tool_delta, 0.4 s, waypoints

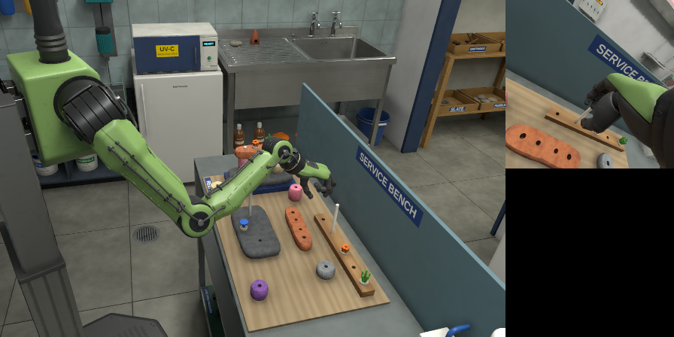R 227 733 1014, 20 98 4, 96 -20 18, 28, tips 15 25 124, 24 68 125, 6 68 125, -10 40 66. Base. Camera 1767, 2 54 84, 100 -4 0

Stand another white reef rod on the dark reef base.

R474557518503498508499t500500500i500500500m500500500r500500499 B500500500
